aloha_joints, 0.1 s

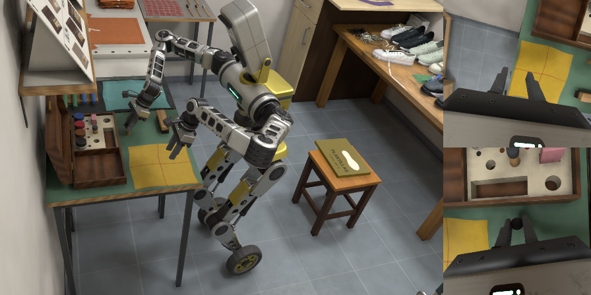R joints 91 59 -108 121 -128 64 74, 469 -231 847, 50 -1 -86, -1 -100 0, 23. L joints 113 43 -100 123 -94 78 71, 420 121 985, 37 -6 -93, -17 -99 0, 38. Torso joints 353. Base. Camera 885 1103 1965, -43 -63 -65, -88 46 14
[1.967, 0.750, -1.744, 2.149, -1.640, 1.369, 1.244, 0.35, 1.585, 1.031, -1.877, 2.107, -2.241, 1.119, 1.287, 0.21, 0.353, 0.000, 0.000, 0.000]

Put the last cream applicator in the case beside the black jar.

[1.967, 0.751, -1.744, 2.150, -1.640, 1.369, 1.245, 0.35, 1.612, 1.041, -1.858, 2.121, -2.201, 1.144, 1.267, 0.16, 0.353, 0.000, 0.000, 0.000]
